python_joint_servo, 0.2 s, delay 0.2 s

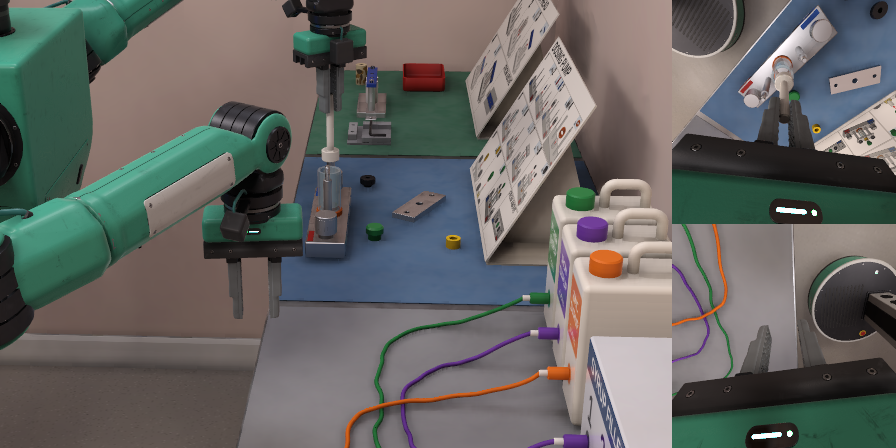R joints 98 69 -88 126 -82 95 -38, 449 -316 157, 0 1 -100, -100 -9 0, 31. L joints 122 54 -109 114 110 -89 1, 510 264 222, 0 1 -100, 82 57 0, 11. Torso joints 644. Base. Camera 590 -1461 760, -4 92 -40, 100 4 0
right.servo_j([1.706, 1.210, -1.532, 2.198, -1.431, 1.664, -0.662])
right.gripper.move(0.031)
left.servo_j([2.131, 0.936, -1.910, 1.982, 1.911, -1.560, 0.020])
left.gripper.move(0.011)
torso.move(0.644)
base.move(0.000, 0.000, 0.000)

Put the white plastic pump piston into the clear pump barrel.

left.servo_j([2.122, 0.941, -1.913, 1.991, 1.901, -1.553, 0.024])
left.gripper.move(0.000)
